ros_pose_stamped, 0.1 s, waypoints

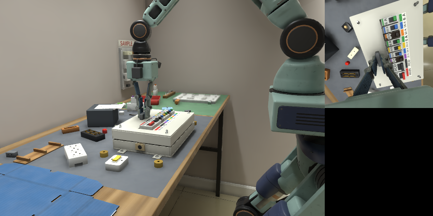R 514 34 874, 0 0 -100, -100 0 0, 13. Base. Camera 140 797 1093, 36 -90 -23, -93 -36 -2
pose: {position: {x: 0.5143, y: 0.0340, z: 0.8736}, orientation: {x: -0.706, y: 0.709, z: 0.000, w: 0.001}}
gripper: {position: 0.0130}
base: {forward: 0.0000, left: 0.0000, turn_left: 0.000}

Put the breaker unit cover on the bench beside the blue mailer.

pose: {position: {x: 0.5135, y: 0.0337, z: 0.8812}, orientation: {x: -0.706, y: 0.709, z: 0.001, w: 0.000}}
gripper: {position: 0.0000}
base: {forward: -0.0006, left: -0.0008, turn_left: 0.000}
